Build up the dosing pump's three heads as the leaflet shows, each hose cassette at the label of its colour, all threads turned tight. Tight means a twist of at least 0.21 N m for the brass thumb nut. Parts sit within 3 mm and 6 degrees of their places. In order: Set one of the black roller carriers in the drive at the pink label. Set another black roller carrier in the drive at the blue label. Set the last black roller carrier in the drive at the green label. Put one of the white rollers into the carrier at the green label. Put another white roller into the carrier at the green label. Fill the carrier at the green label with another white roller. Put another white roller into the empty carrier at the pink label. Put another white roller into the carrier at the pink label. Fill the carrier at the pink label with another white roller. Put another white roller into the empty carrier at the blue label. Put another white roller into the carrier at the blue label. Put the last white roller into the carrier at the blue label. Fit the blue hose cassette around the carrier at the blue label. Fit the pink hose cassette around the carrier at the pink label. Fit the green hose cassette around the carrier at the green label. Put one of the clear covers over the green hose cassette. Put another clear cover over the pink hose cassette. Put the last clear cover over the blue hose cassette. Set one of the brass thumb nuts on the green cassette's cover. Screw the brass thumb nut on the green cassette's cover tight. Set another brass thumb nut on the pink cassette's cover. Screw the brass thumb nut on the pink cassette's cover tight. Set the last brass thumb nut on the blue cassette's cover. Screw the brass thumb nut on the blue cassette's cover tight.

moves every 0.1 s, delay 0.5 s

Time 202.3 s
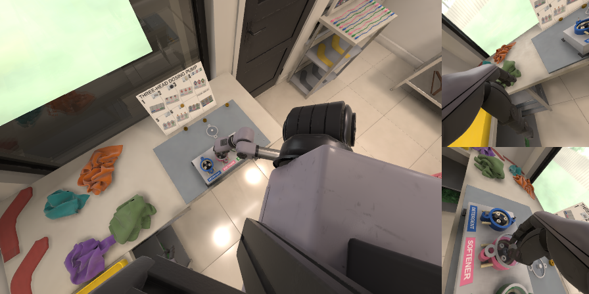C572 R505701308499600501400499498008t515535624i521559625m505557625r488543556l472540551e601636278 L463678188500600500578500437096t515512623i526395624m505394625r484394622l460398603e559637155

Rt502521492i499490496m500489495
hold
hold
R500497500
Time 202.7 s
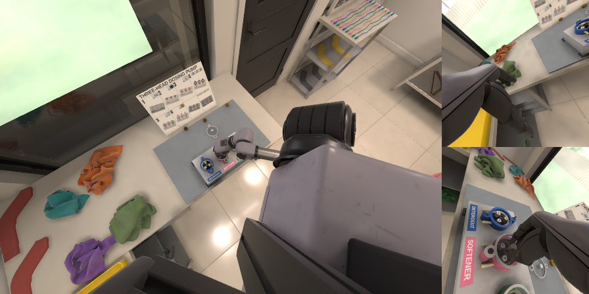C572 R504702308499600501400499498008t516535624i521558625m505557625r488543556l472540551e601636278 L463678188500600500578500437096t515512623i526395624m505394625r484394622l460398603e559637155

R500493500
R500493500t502518494i499492498m500491496
Rt501514495i500494498m500493496
hold
Ri499493497m500492496
hold
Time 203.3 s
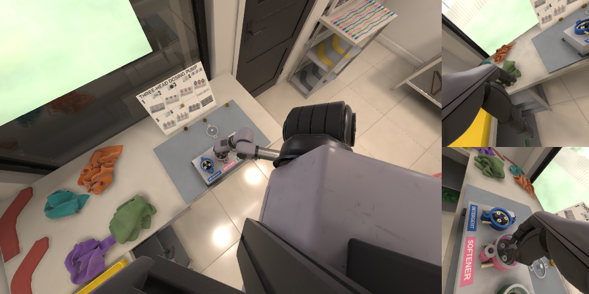C572 R505701308499600501400499498007t516535624i521558625m505557625r488543556l472540551e601636278 L463678188500600500578500437096t515512623i526395624m505394625r484394622l460398603e559637155

hold
R500500500499500500500
R500501500498500499500
R501501500497499499500
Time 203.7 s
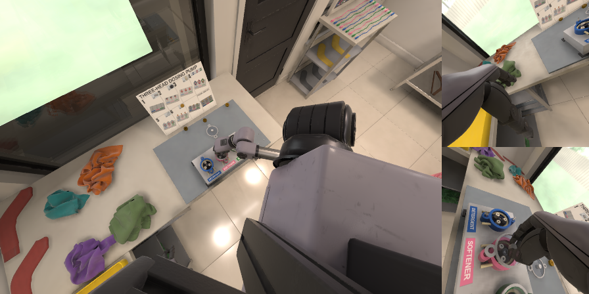C572 R505700308499600501400499498008t516536624i522559625m505557625r488543556l472540551e602635278 L463678188500600500578500437096t515512623i526395624m505394625r484394622l460398603e559637155

R500501500497499499500
R501502500
R500504500
R500505499
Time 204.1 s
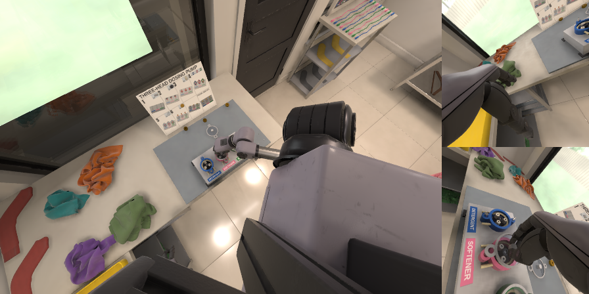C572 R505700308499600500400499498008t516535624i522559625m505557625r488543556l472540551e602635279 L463678188500600500578500437096t515512623i526395624m505394625r484394622l460398603e559637155

R500505500
hold
R500501500
hold
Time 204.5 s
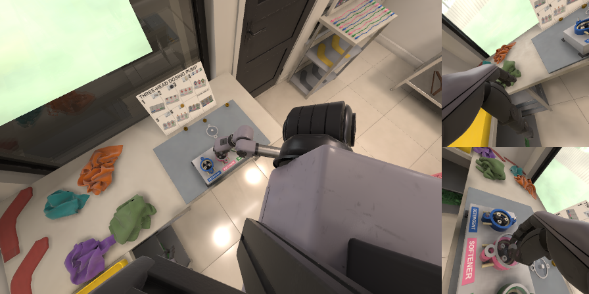C572 R505701307501600497400501497008t516535624i522559625m505557625r488543556l472540551e602635282 L463678188500600500578500437096t515512623i526395624m505394625r484394622l460398603e559637155

hold
R500503500501500501500
R500506499503500501500
R500507499
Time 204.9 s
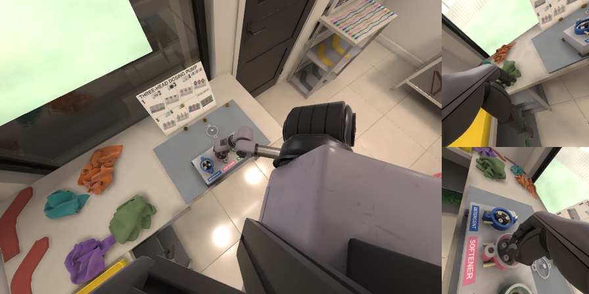C572 R505702307501600497400500497008t516535624i522559625m505557625r488543556l472540551e601636281 L463678188500600500578500437096t515512623i526395624m505394625r484394622l460398603e559637155

R500505500
R500503500t502515495i499492498
Rt501514496i499493498
R500501499
Rt501514495
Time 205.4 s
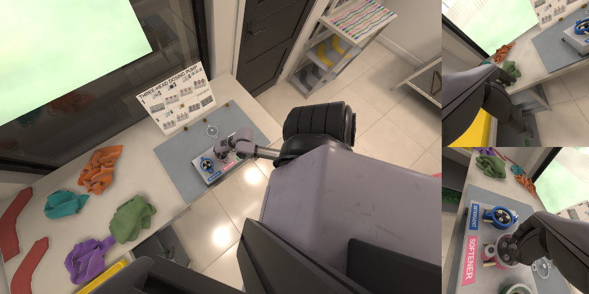C572 R505704307500600499400500497008t516535624i521559625m505557625r488543556l472540551e601636279 L463678188500600500578500437096t515512623i526395624m505394625r484394622l460398603e559637155

R501501500
R501501501500501500500t501515494i499492497
R500501501
R499501501500500500500t501514495i499493497
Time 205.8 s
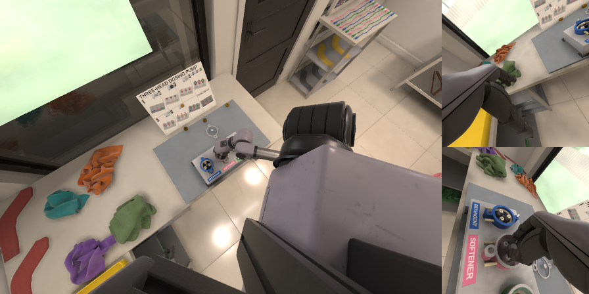C572 R505705307500600500400500497008t516535624i521559625m505557625r488543556l472540551e600636278 L463678188500600500578500437096t515512623i526395624m505394625r484394622l460398603e559637155

R499501500500499500500
R500501500
hold
hold
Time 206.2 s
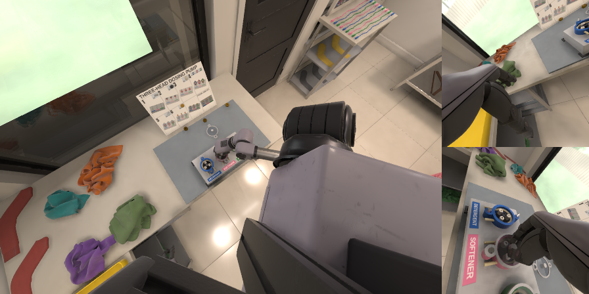C572 R505705307500600500400500498008t516535624i521559625m505557625r488543556l472540551e600636278 L463678188500600500578500437096t515512623i526395624m505394625r484394622l460398603e559637155

Rt502516494i499492497m500491496
Rt502518494i499491497m500490496
Rt502520492i499490496m500489495
hold
Rt501515494i499492497m500492496
Rt500505499i500498500m500497499
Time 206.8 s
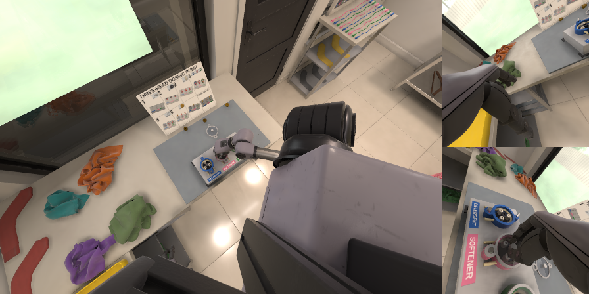C572 R505705308500600500400500497008t515535624i521559625m505557625r488543556l472540551e600636278 L463678188500600500578500437096t515512623i526395624m505394625r484394622l460398603e559637155

Rt500499500i500501500m500501500
hold
Rt500499500i500501500m500501500
Ri500501500m500501500
Rt500497500i500503500m500503500
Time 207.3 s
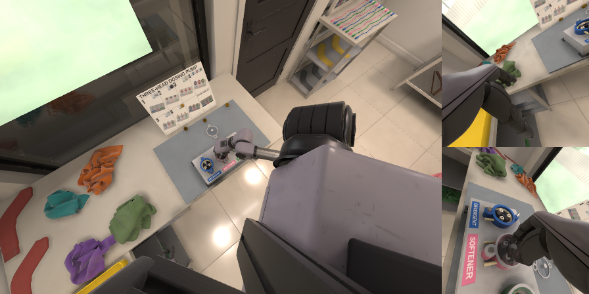C572 R505705308500600500400500497007t516535624i521559625m505557625r488543556l472540551e600636278 L463678188500600500578500437096t515512623i526395624m505394625r484394622l460398603e559637155

Rt500492500i501508500m500510500r500499503l500499502
Rt500488500i501510500m500514500r500499505l500499504
Rt499487500i501509500r500499505l500499504
Rt499490500i501506500m500507500r500499505l500499505
Rr500499505
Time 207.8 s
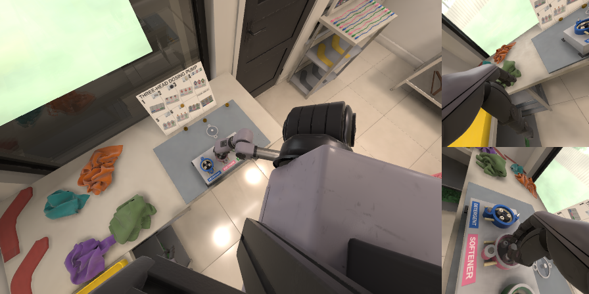C572 R505705308500600500400500497011t516534624i522561625m505559625r488543556l472540551e600636278 L463678188500600500578500437096t515512623i526395624m505394625r484394622l460398603e559637155

Rt500499501r500499504l500499504
Rt501509500i500498500m500497500r500499501l500499501
Rt501518497i499493499m500493498r500500498l500500498
Rt502525494i499490498m500489497r500500497
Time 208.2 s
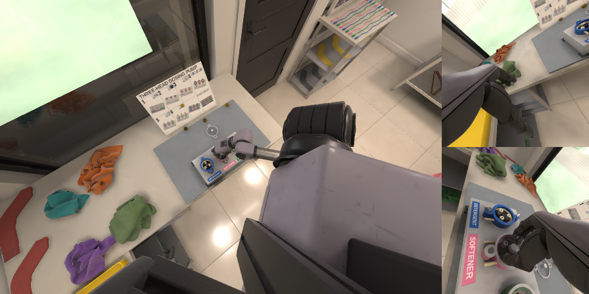C572 R505706308500600500400500497035t515522624i523571625m505572625r488542561l473539555e600636278 L463678188500600500578500437096t515512623i526395624m505394625r484394622l460398603e559637155

Ri499491499m500491498r500500497l500500498
Rt499488503i500504501m500504502r500500503l500499503
Rt499483504i501507502m500507503
Rt499483504i501508502r500500503
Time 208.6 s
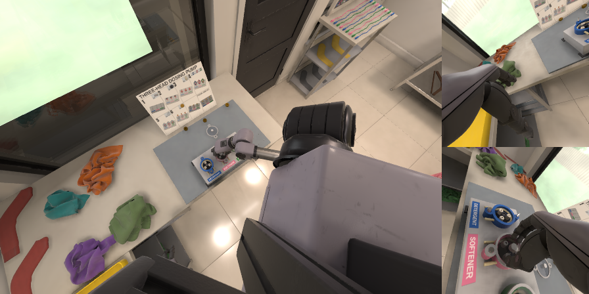C572 R505705308500600500400500497034t515523624i523572625m505572625r489540565l473538559e600636278 L463678188500600500578500437096t515512623i526395624m505394625r484394622l460398603e559637155

hold
Ri500501500
Ri500499500
Rt500498500
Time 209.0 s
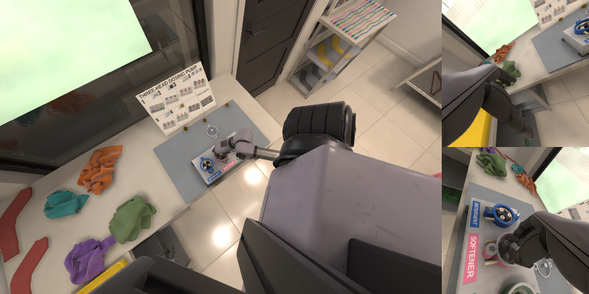C572 R505706308500600500400500497020t516531623i522566624m505567624r489540564l473537558e600636278 L463678188500600500578500437096t515512623i526395624m505394625r484394622l460398603e558637155

R501500499i500499500
R501490500
R500479502t500503500i500497500m500498500
R497480510500499500500t500506499
R494490518500497500500t501513498i500495499m500495499r500500498l500501498
R491501526500491500500t500502500i500499500m500499500r500499500l500500499
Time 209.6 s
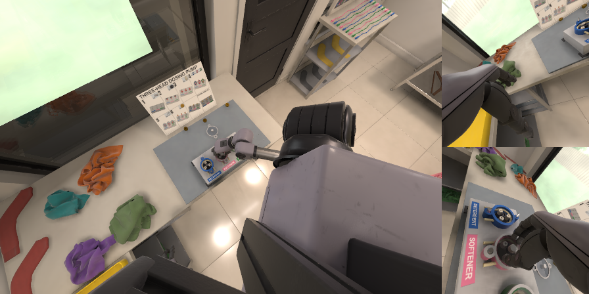C572 R505705308500600500400500497034t515521625i523571626m505570625r489540566l473537560e600637278 L463678188500600500578500437096t515512623i526395624m505394625r484394622l460398603e559637155

R489508531500485500500t500499500r500500501
R487514540500482500500r500500501l500500501
R485518547500482500500
R483520552500482500500
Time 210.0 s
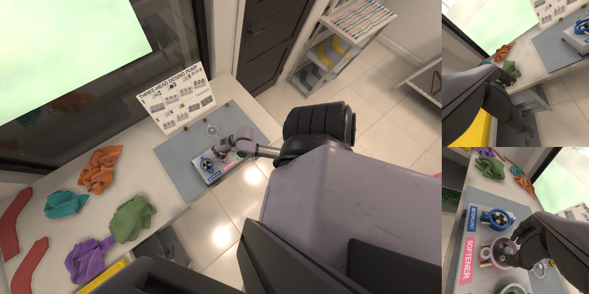C572 R504699309500600500400500497030t515523625i522568626m505568625r489540566l473537560e602635282 L463678188500600500578500437096t515512623i526395624m505394625r484394622l460398603e558637155

R483520550500481500500
R485518544500482500500
R487517537500483501500
R490517530500486501500
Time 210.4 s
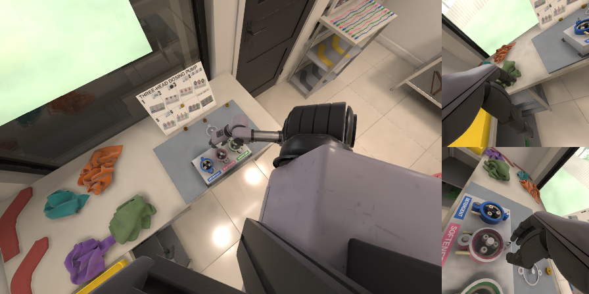C572 R500702321500600500402500479026t515526624i522567626m505567625r489540566l473537559e598633305 L463678188500600500578500437096t515512623i526395624m505394625r484394622l460398603e559637155

R492519525500491500500
R494522517501496500500
R496523510
R499515504
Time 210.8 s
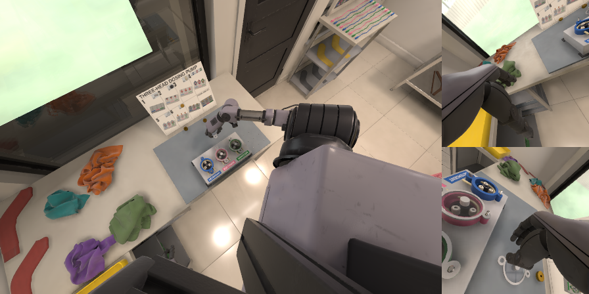C572 R493710342501600500411500454026t515526624i522567626m505567625r489540566l473538559e582633324 L463678188500600500578500437096t515512623i526395624m505394625r484394622l460398603e559637155

R500505501500500499500
hold
hold
hold
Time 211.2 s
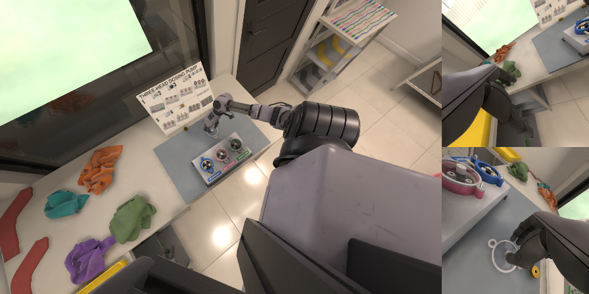C572 R490718353500600500419499442026t515526624i522567626m505567625r489540566l473538560e567636326 L463678188500600500578500437096t515512623i526395624m505394625r484394622l460398603e559637155

hold
hold
R500505500
R500509500t500501500i500497500m500498500
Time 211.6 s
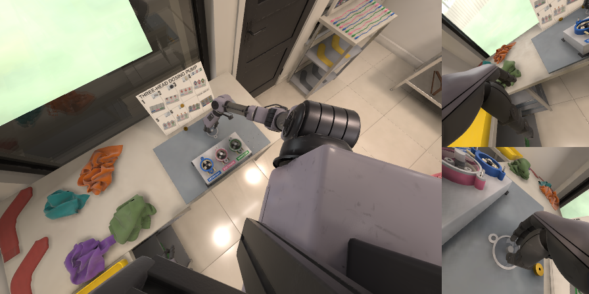C572 R489722354500600500419500441026t515526624i522567626m505567625r489540566l473538560e563638326 L463678188500600500578500437096t515512623i526395624m505394625r484394622l460398603e559637155

R500509499t500505500i499494500m500495500
R500507500i499494500
Rt500504500i499494500m500495500
Rt500504500i499494499m500495500
Ri499494499m500495500
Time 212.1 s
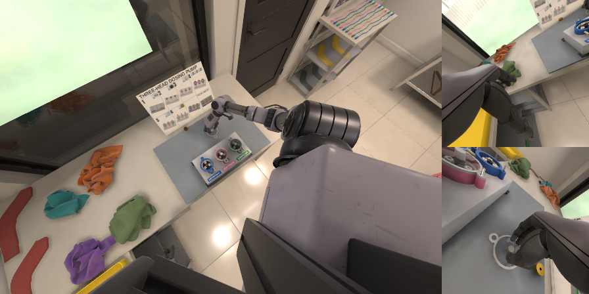C572 R489723354500600500419500441026t515526624i522567626m505567625r489540566l473538560e563638325 L463678188500600500578500437096t515512623i526395624m505394625r484394622l460398603e559637155

Rt500501500i499494500m500495500
Rt500499500i500499500m500495500
Rt500505499i500498499m500498499
Rt501515495i500494497m500496497r500500498l500500498
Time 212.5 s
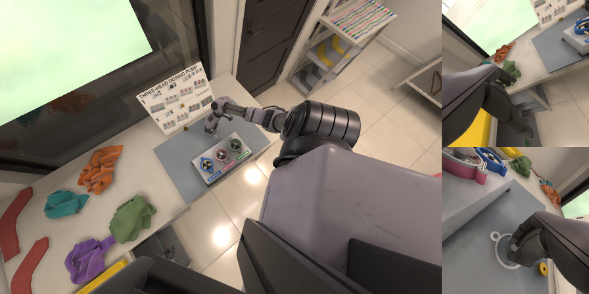C572 R489726354500600500419500441014t515531624i522560626m505561625r489540566l473538560e561639325 L463678188500600500578500437096t515512623i526395624m505394625r484394622l460398603e559637155

Rt502523492i499490496m500493495r500500497
Rt502516495i499492497m500494497r500500497l500500497
Rr500500497
Rr500500497l500500498
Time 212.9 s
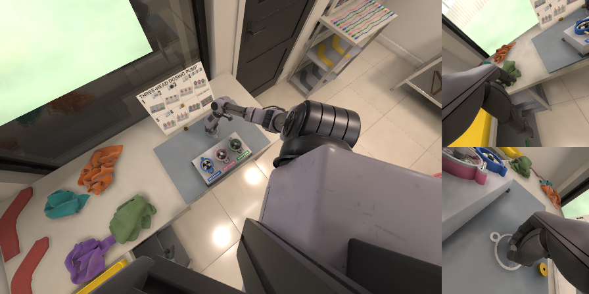C572 R489725354500600500419500441011t515531625i521557626m505556626r489540566l473538560e561639325 L463678188500600500578500437096t515512623i526395624m505394625r484394622l460398603e559637155

Rr500500497l500500498
R500498500
R500487499r500501497l500501498
R500474496
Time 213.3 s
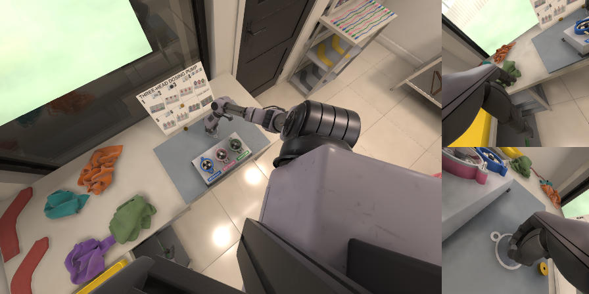C572 R490726354500600500419500441008t515534624i521556625m505557625r489540563l473538557e561639324 L463678188500600500578500437096t515512623i526395624m505394625r484394622l460398603e559637155

R499463487r500501498l500501498
R498459476t502516495i499491497m500493497r500501498l500501498
R497464465500498500500t502517494i499492497m500491496
R496472457500497500500t501519493m500488494r500501499l500501499
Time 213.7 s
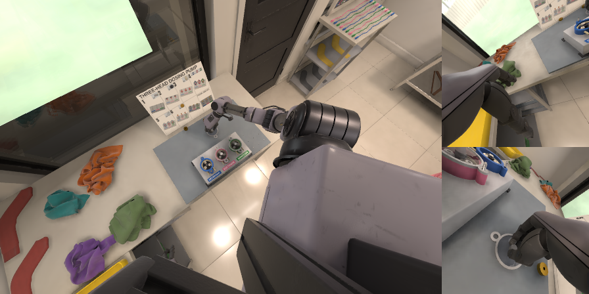C572 R490725354500600500419500441008t515534624i521557625m505557625r489540560l473538554e561639325 L463678188500600500578500437096t515512623i526395624m505394625r484394622l460398603e559637155

R495480451499496500500m500486493r500501499l500501499
R495485448499496500500i500495498m500485493
R495489447500496500500i500494498
R495491447500497500500t499512496i500496499m500487494
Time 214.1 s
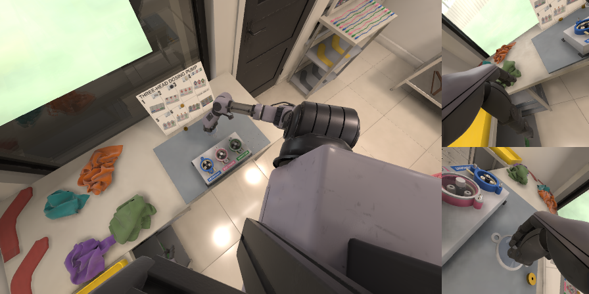C572 R489710347500600500419500441005t516536624i521552624m505558626r488542557l472539552e572635326 L463678188500600500577500437096t515512623i526395624m505394625r484394622l460398603e558637155

R494493447499497500500t498506498i500499500m500490496
R494494448499496500500t498504499i500501500m500492496
R495495449500496500500
R496497452500497500500t498506498
